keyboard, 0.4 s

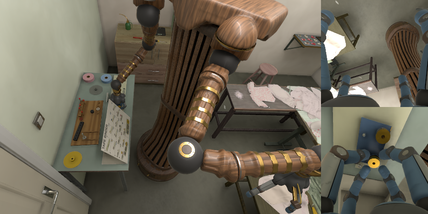R -252 1292 962, 0 100 1, 89 1 -45, 35, tips 0 -27 178, 27 0 179, 0 27 179, -28 0 179. L 536 738 191, 0 100 0, -91 0 -42, 195, tips 0 110 179, 110 0 179, 0 -110 179, -110 0 179. Base. Camera 1339, 8 79 60, 100 -10 0

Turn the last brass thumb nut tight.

R> f1 q45 x7 thumb 0 4 1 index -5 0 0 middle 0 -5 1 ring 4 0 1 L> a1 w1
